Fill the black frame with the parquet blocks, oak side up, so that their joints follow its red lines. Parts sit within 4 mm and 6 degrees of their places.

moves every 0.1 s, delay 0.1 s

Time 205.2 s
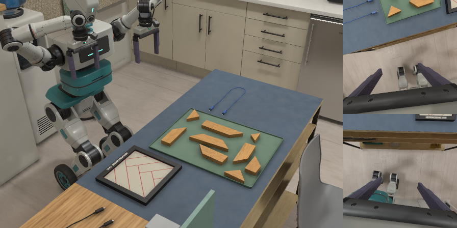C534 R397720670500600500434500425128e326667649 L468720710500600500434500425128e474666784

hold
B503500496
B509500486
B518500473
B527499460
R500501499 L500501498 B535498448
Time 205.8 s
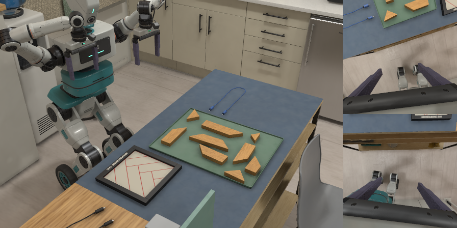C534 R395719664500600500429500430128e323667648 L469720698500600500429500430128e481666771

B541498439
R499500499 B546497432
B549497428
B549497426
B549496426
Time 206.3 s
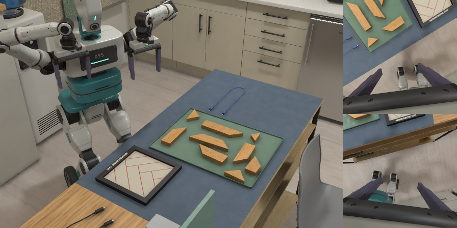C534 R386720641500600500413500450128e312667645 L466720656500600500413500450128e497666723

B547496430
B543497436
B537498444
B530499454
B522499466
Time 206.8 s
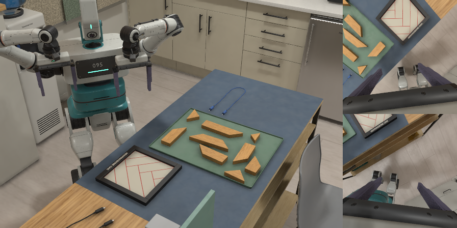C534 R373720624500600500404500472128e302667644 L455720619500600500404500472128e500666678

B513500479
R501500501
L501499502
hold
hold
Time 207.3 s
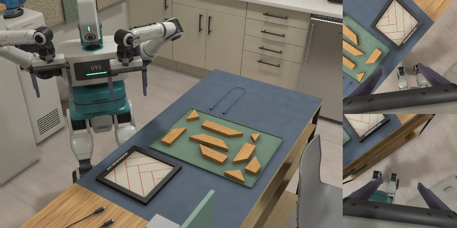C534 R371720622500600500403500475128e301667645 L452720615500600500403500475128e500666672

R500500499
hold
hold
L501500500500500500460
L504501503500501500460
L510503506500503500460
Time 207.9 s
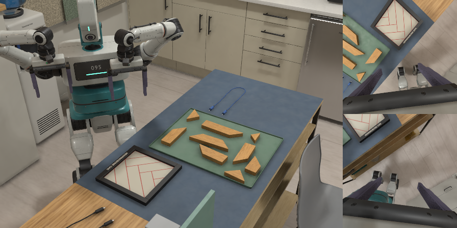C534 R371720622500600500403500475128e301667645 L453720615500600500403500476128e500667672

L521508512500506500500
L531514518500509500460
L538518523500511500462e534516525
L541521524500511500500e534518528
L541523524501511500500e533522529
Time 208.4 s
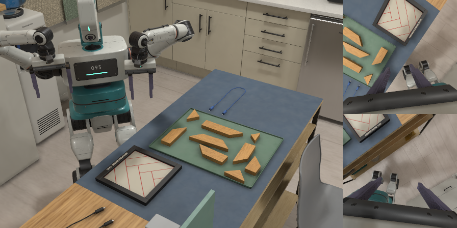C534 R371719622500600500403500475128e301667645 L470728625500600499400500492058e516674683

L541525524501512500500e530525529
L541526525501512499500
L541526525500511499500
L541528524500511499500
L541529524501512500500
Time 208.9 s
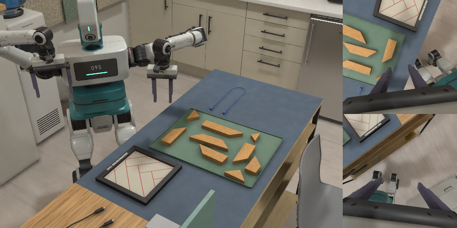C534 R371720622500600500403500475128e301667645 L493742638500600499401500514058e532691701

L541529525501512500500
L541530524500511499500
L541531524500511499500
L540531524500512499500
L538530523501511499500
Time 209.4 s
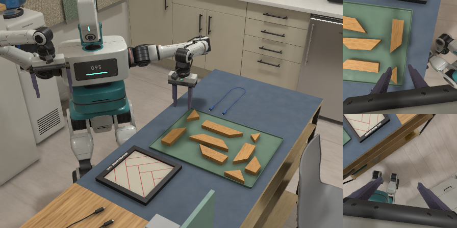C534 R371720622500600500403500475128e301667645 L515759651499600499407500536058e538711721

L535527521501510499500
L525519515500507500500
L514511508500504500500
L506505503
hold
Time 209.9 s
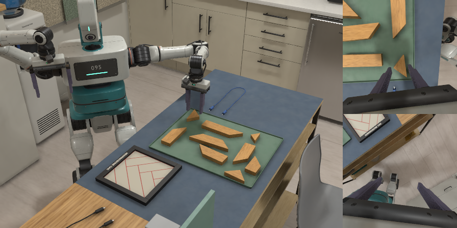C534 R371720622500600500403500475128e301667645 L527768658499600500411499546058e536719731

L500500500500500499500
hold
L500501500
L500508500
L500516500
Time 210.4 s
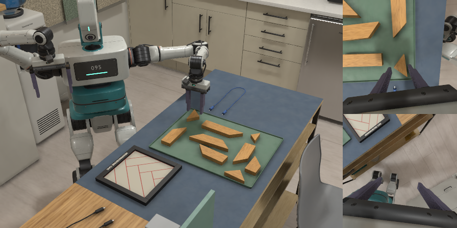C534 R371720622500600500403500475128e301667645 L527770658500600500411500546058e536719731

L500516500
L500512500
L500507500
hold
hold
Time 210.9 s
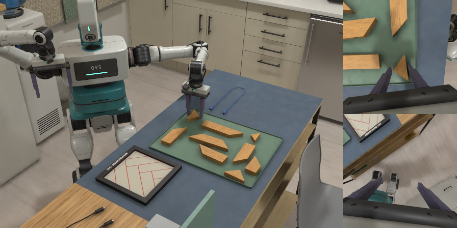C534 R371720622500600500403500475128e301667645 L527775658500600500411500546058e536720732

hold
L500500499500500500460
L500500500500500500460
L500500500500500500460
hold
L500500500500500500490
L500500500500500500490
L500493500500500500490
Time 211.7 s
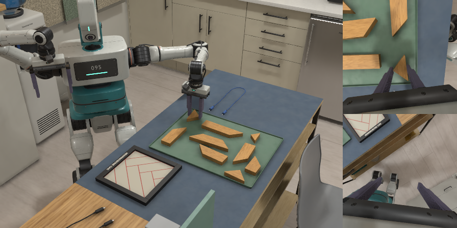C534 R371720622500600500403500475128e301667645 L527775658500600500411500546047e536720732

L500482500
L498476499500502500500
L496476496500506500500
L492479491500515500500
L486483484501526500500
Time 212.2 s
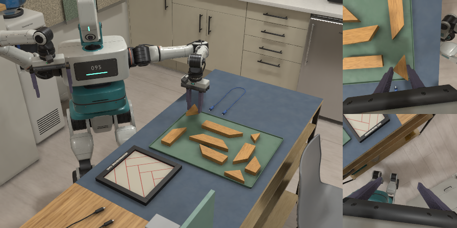C534 R371720622500600500403500475128e301667645 L525764656500600500417500556047e537717728

L481488479500534500500e502479477
L479494477500538500500e501478478
L479498476499539500500
L478500476500540500500
L478500476500540500500
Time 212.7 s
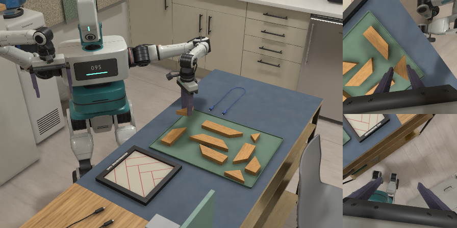C534 R371720622500600500403500475128e301667645 L514761644501600500473500596047e537706714

L477500476499540501500
L478500476499540501500e495485475
L478501476500540500500e493485472
L479502476500539500500e493490472
L480503478499536501500e493493475
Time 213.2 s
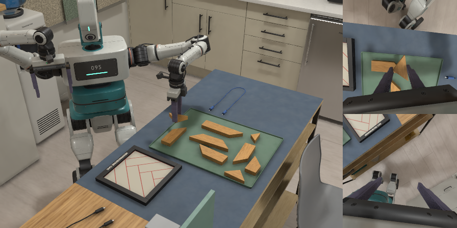C534 R371720622500600500403500475128e301667645 L502762631501600501547499588047e534698698

L484504483499529501500e494495481
L489503489499519500500
L495502494500510500500
hold
L500501500
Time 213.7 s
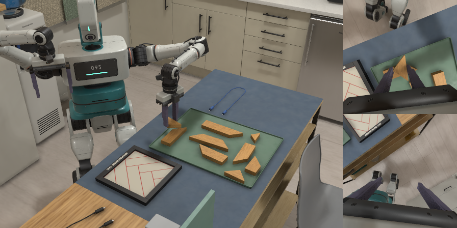C534 R371720622500600500403500475128e301667645 L496763625500600500572500569047e532697692

L500500500499500500500
L500500500
L500500500500500500500
B501500497
B505500487
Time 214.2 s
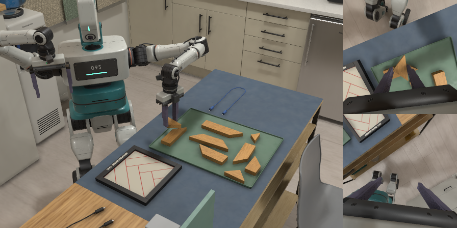C534 R371719622500600500403500475128e301667645 L496763625500600499573500569047e532697691

B511500473
L499500499 B518499460
B523499448
R499500500 B527499439
R499500500 B529498432
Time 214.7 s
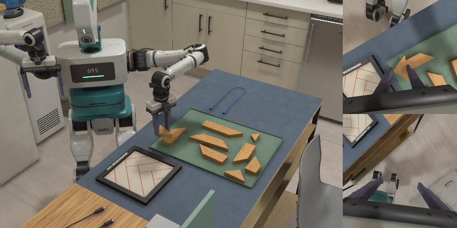C534 R359719618500600500400500491128e293667652 L482763600500600500583500556047e529697660

R499500500 L499500499 B531498428
B531498426
B531498428
B529498433
B526498440
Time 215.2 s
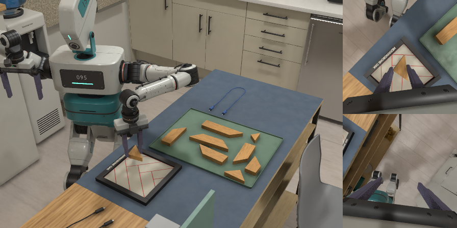C534 R337720616500600500402500519128e283667666 L451763565500600500595500532047e512697610

B521499449
L501499501 B516499461
R501500500 B511500474
L501500500 B505500488
L502500500
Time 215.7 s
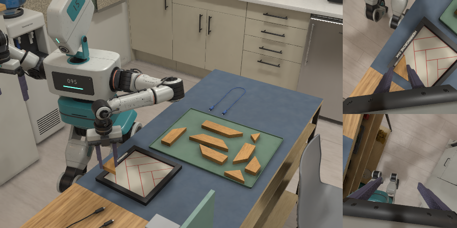C534 R326720617500600500405500531128e279667674 L433763552500600500598500519047e499697588

R501499500
hold
hold
hold
hold
L500505499
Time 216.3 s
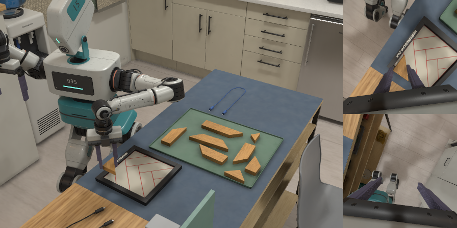C534 R327719617500600500405500531128e280667673 L434763552500600500598500519047e500697589

L499509499
L500511499
L500510499
L500508500
L500506500
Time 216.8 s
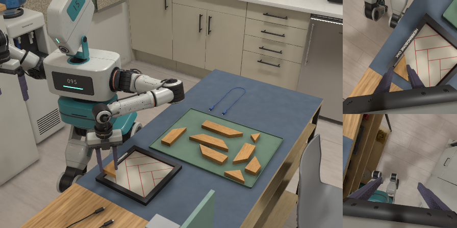C534 R327719617500600500405500531128e280667673 L434768552500600500598500519047e500699588

L500507500
L500509500
L500512500
L500512500
L499508500
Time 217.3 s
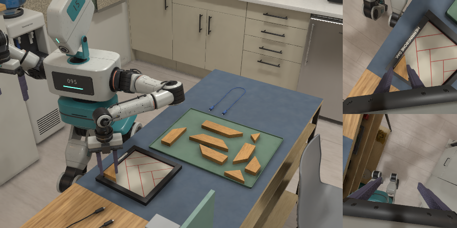C534 R327719617500600500405500531128e280667673 L434773552500600500598500519047e500701588

L498504499
hold
L499500500
hold
hold
L500500500500500500511
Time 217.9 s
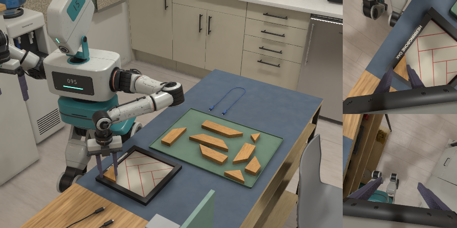C534 R327719617500600500405500531128e280667673 L433774552500600500598500519047e499701587

hold
hold
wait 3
L500499500
L500493500
L501486500
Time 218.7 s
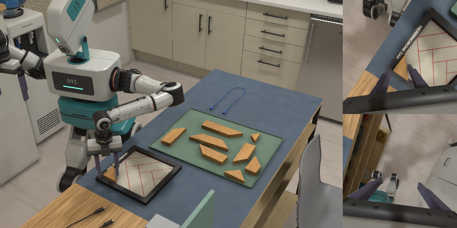C534 R327719617500600500405500531128e280667673 L433774552500600500598500519058e499701587

L507480500500499500500
L516477500500497500500e510494511
L533479500500495500500e520499519
L549484500500493500500e528509526
L559491501501491500500e531518530
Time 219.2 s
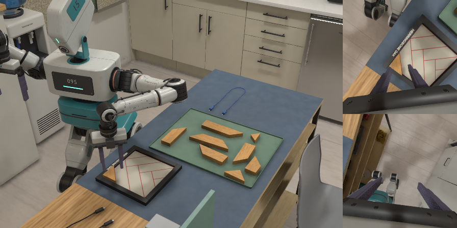C534 R326719617500600500405500531128e280667673 L444763551500600499597501525058e508701596

L563496501501490499500e529520532
L565499500500490499500
L565500500500490499500
L565500500500490499500
L565500500500490499500
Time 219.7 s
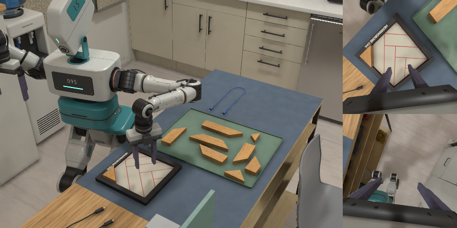C534 R327719617500600500405500531128e280667674 L478762551499600500591501542058e521713613

L566500500500490499500
L566500500500489499500
L566501500500489498500
L566500499500490498500
L566500499500490499500
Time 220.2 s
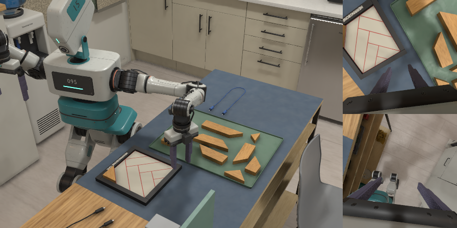C534 R327719617500600500405500531128e280667674 L514762551499600500581501559058e525720622

L566501500500490499500
L566503500500490498500
L565504499500490498500
L562508498500491498500
L556511499500492498500
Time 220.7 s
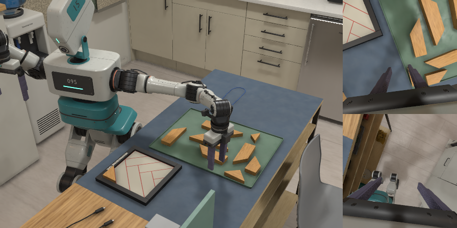C534 R327719617500600500405500531128e280667674 L549763552498600500568501573058e524717617

L541512499500494498500
L525510498500496498500
L512505498e496495495
Le501497502
hold
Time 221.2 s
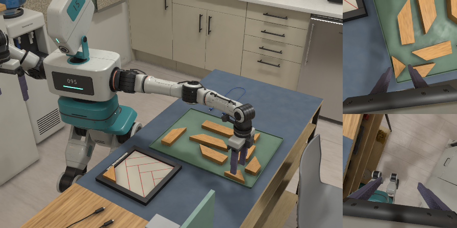C534 R327719617500600500405500531128e279666673 L564768551499600500562500578058e521713611

hold
L500509498
L499518499
L500519500
L500513500
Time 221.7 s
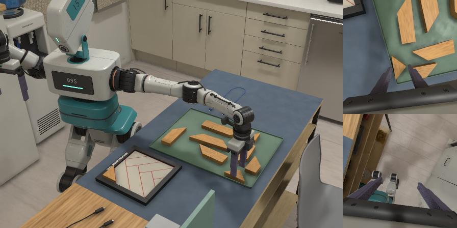C534 R327719617500600500405500531128e279666673 L564773551500600501562499578058e521714612

L500506500
hold
hold
L500500499
hold
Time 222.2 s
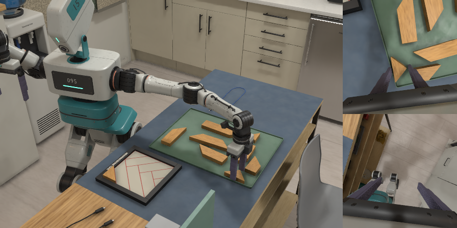C534 R327719617500600500405500531128e279666673 L564775551500600500562500578058e521715612

L500500500
L500500500500500499460
L500500500500500499460
L500500500500500500460
hold
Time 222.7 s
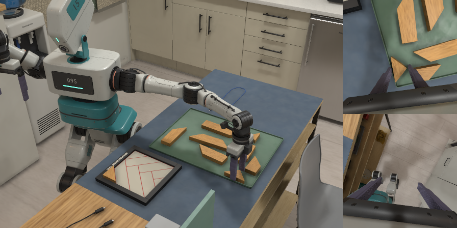C534 R327719617500600500405500531128e279666673 L564776551501600500562499578058e521715613

hold
L500500500500500500490
L500498500500500500490
L500488500500500500490
L499478500
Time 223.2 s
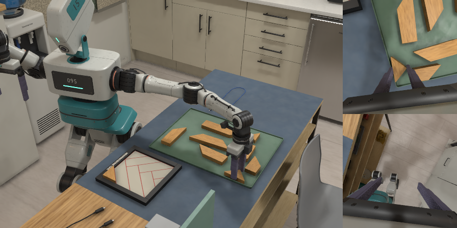C534 R327719617500600500405500531128e279666673 L564773551500600500562500578047e521715612

L493475502500498500500
L485478505500496500500
L473483509500494500500
L462487513500491501500
L452491517501489501500
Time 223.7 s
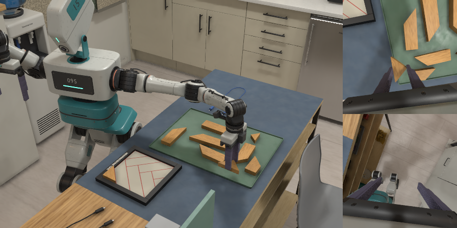C534 R327719617500600500405500531128e280666673 L553763554501600499555500584047e525718621

L444495520501487501500e506519525
L440499521501486501500
L440501521500486502500
L440501521501486502500e503502517
L440500520501486502500e503495514
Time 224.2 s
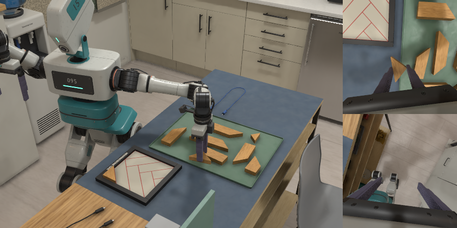C534 R327719617500600500405500531128e279666673 L522761566502600499532500595047e528726634

L439500520501487502500e502491509
L439500520501487502500e502486505
L439501521501486502500e501485500
L439502521501486502500
L439502520501486502500
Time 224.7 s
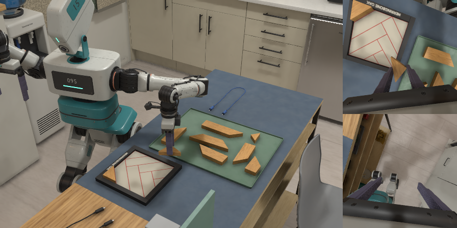C534 R327719617500600500405500531128e280666673 L490761577502600499506501600047e528720635

L439504520501486502500
L441508520501487502500
L445511519501488502500
L458512514501491502500
L473511509501494502500
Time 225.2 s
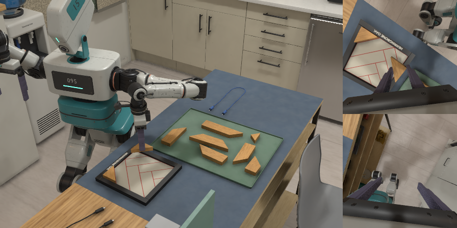C534 R326719617500600500405500531128e280666673 L462765587502600499484501599047e525717621

L486507505
L494503502501499501500
L498501500
hold
hold
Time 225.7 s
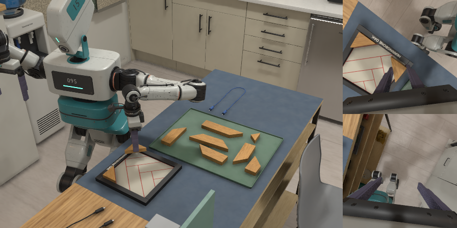C534 R327719617500600500405500531128e279666673 L458767588500600500481500598047e524716619

L501501500
L501504500
L501508500
L501510500
L500512500
